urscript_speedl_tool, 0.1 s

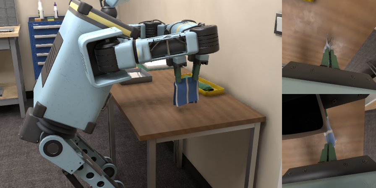R 167 450 1448, 12 99 5, 35 0 -94, 2. L 248 449 1479, -12 99 -5, 35 0 -94, 4. Base. Camera 1381, 0 34 94, 100 1 0

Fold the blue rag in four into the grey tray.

speedl(in_tool([0.000, 0.000, 0.000, 0.00, 0.00, 0.00]), a=5) # right
rq_move(251) # right
speedl(in_tool([0.000, 0.000, 0.003, 0.00, 0.00, 0.00]), a=5) # left
rq_move(253) # left
set_base([0.000, 0.000, 0.00])
